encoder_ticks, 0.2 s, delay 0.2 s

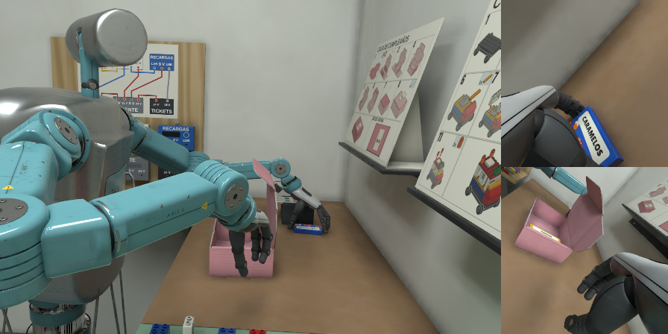R joints 46 75 -37 124 92 -51 -16, 448 -240 137, 10 14 -98, 56 81 18, 36, tips 15 21 125, 21 72 126, 4 72 126. L joints 62 26 -31 57 44 -61 -6, 694 297 15, 0 0 -100, -97 24 0, 96, tips 15 12 123, 22 -106 124, 4 -107 126. Torso joints 247. Base. Camera 371 -929 450, 10 98 -19, 100 -9 4
2574,2902,1630,3461,3094,1468,1863,36,15,21,125,21,72,126,4,72,126,2756,2345,1693,2691,2551,1352,1975,96,15,12,123,22,-106,124,4,-107,126,247,0,0,2048

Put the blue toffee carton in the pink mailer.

2574,2902,1630,3461,3094,1468,1863,35,15,21,125,21,72,126,4,72,126,2754,2344,1693,2691,2550,1355,1975,88,15,3,124,22,-94,125,4,-98,125,247,0,0,2048
